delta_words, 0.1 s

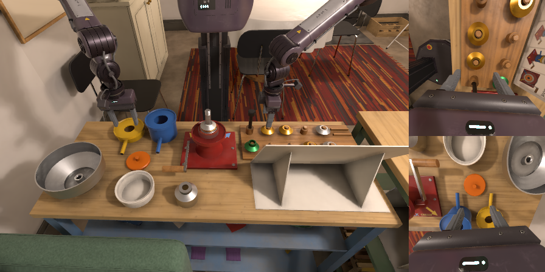R -300 523 608, 0 100 0, -100 0 -6, 60. L 228 602 702, 0 100 0, -4 0 -100, 76. Base. Camera 691, -3 70 71, 100 4 0

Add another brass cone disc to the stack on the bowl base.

R right 0 tipaway 0 L right 12 down 21 away 4 tipaway 0 B500500500
